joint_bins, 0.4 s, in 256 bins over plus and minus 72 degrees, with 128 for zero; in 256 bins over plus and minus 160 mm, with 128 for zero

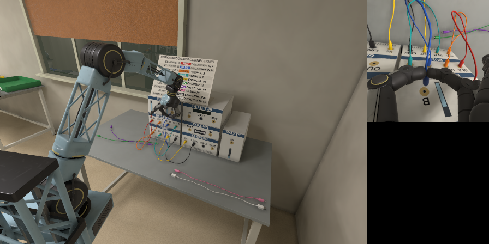R joints 25 25 2 90 15 59 -113, 744 -233 251, 21 17 -96, 12 97 20, 0, tips 0 -16 157, 30 113 166, 0 7 159, -30 113 166. Torso joints 395. Base. Camera -340 -492 774, 88 13 -45, 16 -99 4

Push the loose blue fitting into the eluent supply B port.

128 131 128 123 128 130 129 0 128 128 128 128 128 128 128 128 128 128 128 128 128 128 128 128
